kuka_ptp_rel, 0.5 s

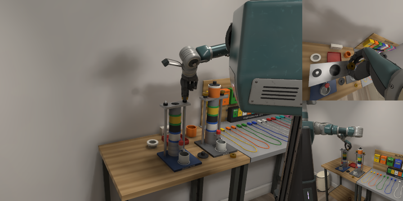R joints 94 113 -112 138 -138 94 -64, 256 -470 298, 1 1 -100, 5 -100 -1, 20, tips 15 29 124, 24 63 125, 5 65 124, -10 40 59, -21 39 54. Torso joints 856. Base. Camera 169 578 595, 22 -93 -29, -97 -23 -1

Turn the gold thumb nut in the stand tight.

PTP_REL {A1 3.38, A2 -14.05, A3 0.00, A4 -18.68, A5 34.49, A6 15.35, A7 52.02}
GRIP(5.5)
SET_thumb({thumb_x -1.0, thumb_y -10.0, thumb_z 5.0})
SET_index({index_x 0.4, index_y 4.8, index_z 2.2})
SET_middle({middle_x 0.8, middle_y 5.2, middle_z 1.5})
SET_ring({ring_x -0.8, ring_y 1.5, ring_z -2.7})
SET_little({little_x -0.3, little_y 1.0, little_z -1.8})
